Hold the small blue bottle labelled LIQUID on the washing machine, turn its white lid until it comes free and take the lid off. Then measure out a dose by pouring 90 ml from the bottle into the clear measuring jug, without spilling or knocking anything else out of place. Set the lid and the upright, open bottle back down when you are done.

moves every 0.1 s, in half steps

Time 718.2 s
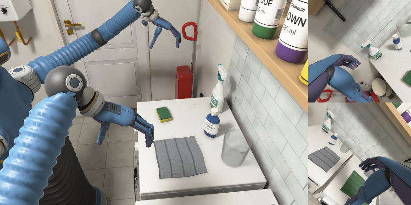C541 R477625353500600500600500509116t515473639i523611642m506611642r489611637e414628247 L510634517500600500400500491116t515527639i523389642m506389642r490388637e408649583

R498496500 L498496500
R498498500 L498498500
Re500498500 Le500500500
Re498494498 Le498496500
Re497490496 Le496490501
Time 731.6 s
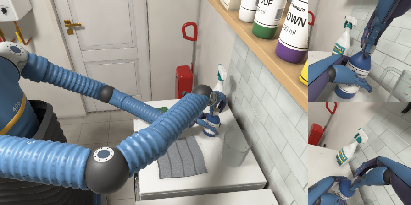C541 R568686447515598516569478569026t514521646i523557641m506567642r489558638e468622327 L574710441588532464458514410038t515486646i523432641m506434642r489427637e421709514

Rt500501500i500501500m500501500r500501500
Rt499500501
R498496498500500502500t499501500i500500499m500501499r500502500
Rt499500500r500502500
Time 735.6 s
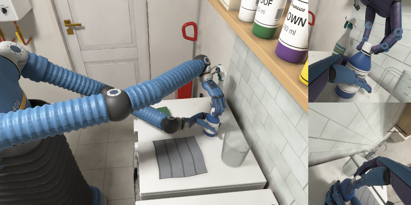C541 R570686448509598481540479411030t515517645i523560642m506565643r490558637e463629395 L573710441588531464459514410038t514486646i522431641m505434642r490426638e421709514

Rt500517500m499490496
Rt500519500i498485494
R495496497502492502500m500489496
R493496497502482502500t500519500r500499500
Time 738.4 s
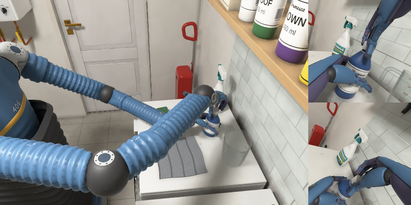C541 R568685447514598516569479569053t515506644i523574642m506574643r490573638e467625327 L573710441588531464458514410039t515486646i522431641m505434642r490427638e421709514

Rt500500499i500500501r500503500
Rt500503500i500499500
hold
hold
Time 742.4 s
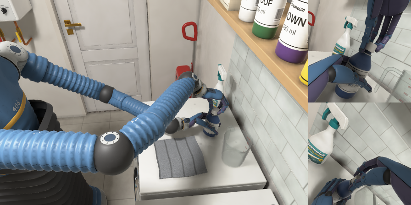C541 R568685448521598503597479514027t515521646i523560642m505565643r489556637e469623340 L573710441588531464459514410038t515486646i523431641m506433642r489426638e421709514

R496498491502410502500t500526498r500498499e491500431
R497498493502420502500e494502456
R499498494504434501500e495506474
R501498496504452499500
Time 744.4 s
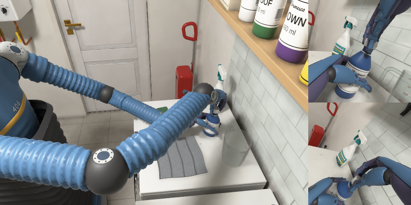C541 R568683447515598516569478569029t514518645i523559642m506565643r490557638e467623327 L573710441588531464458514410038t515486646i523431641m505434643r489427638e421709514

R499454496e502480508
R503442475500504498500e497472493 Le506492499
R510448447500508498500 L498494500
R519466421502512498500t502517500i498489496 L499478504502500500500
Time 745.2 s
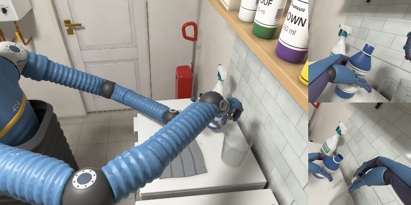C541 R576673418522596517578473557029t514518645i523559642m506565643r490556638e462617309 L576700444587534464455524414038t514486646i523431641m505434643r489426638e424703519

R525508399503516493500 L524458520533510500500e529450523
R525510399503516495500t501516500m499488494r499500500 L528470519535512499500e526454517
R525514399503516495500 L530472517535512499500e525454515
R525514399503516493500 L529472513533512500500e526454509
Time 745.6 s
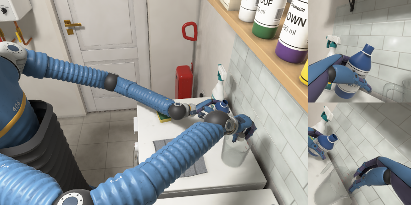C541 R583676396528595516583468547029t514518645i522559642m505564643r489556638e457619297 L583695447584542467449544427038t514486646i523431641m505434643r489426638e429693524

R524520402503516493500 L530474508533512500500e527456503
R523532406503516493500 L533474502535512499500e532452496
R520548415501514494500 L535472493535512499500e534450487
R517568431501512496500 L538470485535510499500e536452477
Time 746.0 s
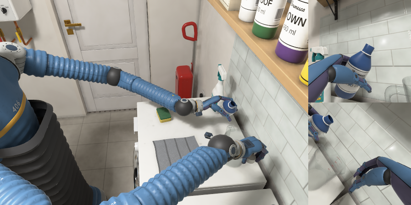C541 R588685376533593514586464537029t514518645i522559642m505564643r489556638e453625288 L591691447582550471443561444038t514486646i523431641m505434643r489426638e435684525

R513582449501508496500 L539470478535510499500e539452468
R505596473502504498500t500518500i499488495m501487494r501500500 L530472474535508499500e534456467
R502594487500502498500 L519470474534506497500e531458470
R498584498m500487494 L505470475534504496500e524464477
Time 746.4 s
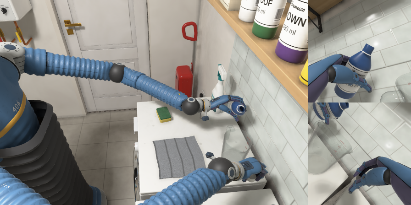C541 R590706370535593514586463534028t514519645i523559642m506565643r490557638e452636287 L597687441582554480442573464038t514486646i523431641m505434643r489426638e441674520

R494570503 L497472474536502495500e520470478
R494552503t501516500i498489496 L491474475536500495500e520474478
R496534501 L492474477536500495500e520474478
R496518501 L492482481534500496500e515478481
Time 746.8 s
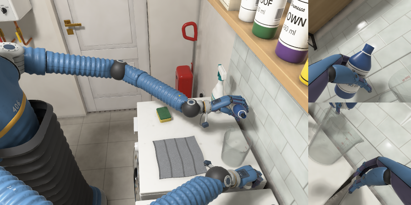C541 R590717370535593514586462534028t514518645i523559642m506565643r490557638e452644289 L597683437584554494445582485038t515486646i523431641m505434643r489427638e444668518

L495484487532500496500e513480483
R496496503500502500500 L495490493528500497500e511484486
L496494499522500496500e508488488
L496494501516502497500
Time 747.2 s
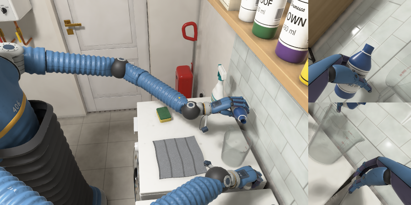C541 R590717371535593514587463533028t514518645i523559642m506565643r490557638e452645289 L597682435586552504448586501038t515486646i523431641m505434643r489427638e446665517

L496494503512502500500
L496496503506500501500
Lt502467498i498517495m501511495r500506498
hold
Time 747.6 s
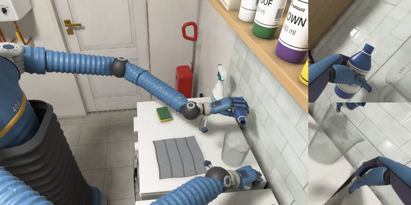C541 R590717371535593514587463533028t514518645i523559642m506565643r490557638e452645289 L597682436586551506448585504037t515486646i522432640m505434642r489427638e446664517

hold
hold
hold
R496494503 L495492505
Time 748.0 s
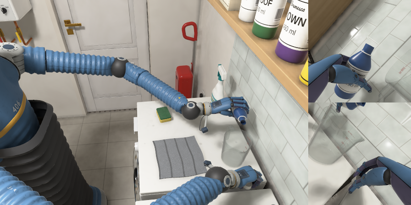C541 R590717371535593514587462533028t514518645i523559642m506565643r490557638e452645289 L597682436586551506448585504037t515486646i522433640m506434642r489427638e446664517

hold
hold
hold
R496496503
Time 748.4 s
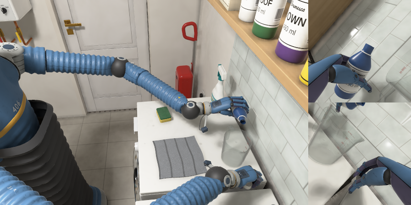C541 R590717371535593514587462533028t514518645i523559642m506565643r490557638e452644289 L596682436586551506448585504037t515486646i522433640m506434642r489427638e446664517

hold
L494494503
hold
Rt501516500i498490497
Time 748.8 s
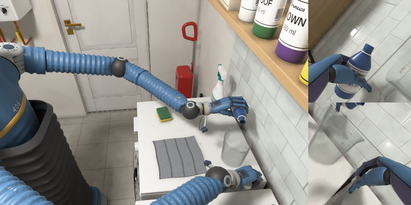C541 R590717371535593514587462533029t514518645i523559642m506565643r490557638e452645289 L596682436586551506448585504037t515486646i522433640m506434642r489427638e446664517

hold
hold
hold
hold
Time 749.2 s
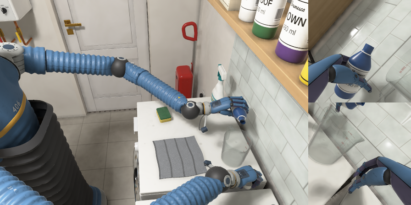C541 R590717371535593514587462533029t514518645i523559643m506565643r490557638e452645289 L596682436586551506448585504037t515486646i522433640m506434642r489427638e446664517

hold
hold
Rr500501501
L496496503506500499500
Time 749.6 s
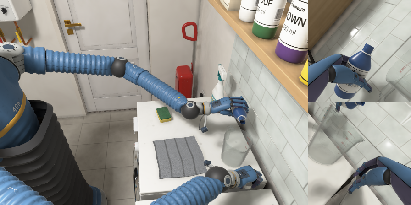C541 R590717371535593514587462533029t514518645i523559643m506565643r490558639e452645289 L596682436586551506448586504037t515486646i522433640m506434642r489427638e446664517

L496498503514500497500
Ri499491497m500488495r500497498 L497498505518500497500
L497498505520500496500
L497500505520500496500
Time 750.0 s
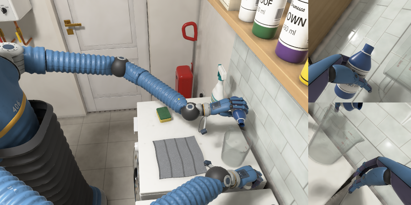C541 R590717371535593514587462533029t515519645i523559643m506565643r489557638e452645289 L596683437587548513451586516037t515486646i522433640m506434642r489427638e446663517

Ri498490496m500487494 L496498503518500497500e508490488
L496494503516500497500
L496492503516500499500
L496494503514500499500
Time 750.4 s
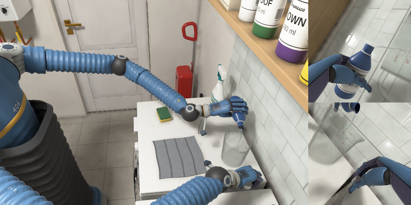C541 R590717371535593514587463533029t515518645i523559643m506565643r489556638e452645289 L596683437588544518453584526037t515486646i522433640m506434642r489427638e447661517

L496492501512500500500
L496492501508500498500
hold
hold
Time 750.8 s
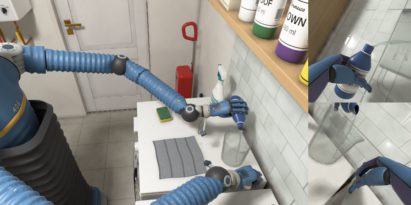C541 R590717371535593514587462533029t515518645i523559643m506565643r489556638e452645289 L596683437588542520454583530037t515486646i522433640m506434642r489427638e447660517

hold
hold
hold
hold
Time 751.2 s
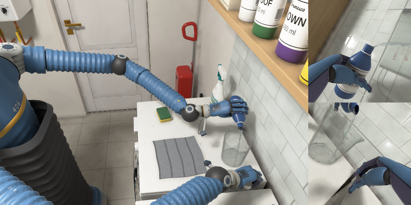C541 R590717371535593514587462533029t515518645i523559643m506565643r489556638e452645289 L596683437588542520453583530037t515486646i522433640m506434642r489427638e447660517

Rr500499500
hold
hold
Rr500501500
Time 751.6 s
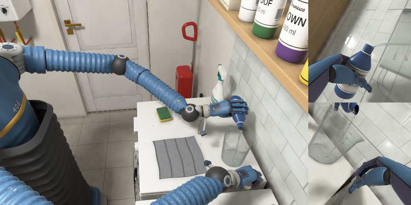C541 R590717371535593514587462533029t515518645i523559643m506565643r489557638e452645289 L596683437588542520453583530037t515486646i522433640m506434642r489427638e447660517

hold
hold
Ri499490496r500498500
Rt500516500i499491497m500488495r500496498
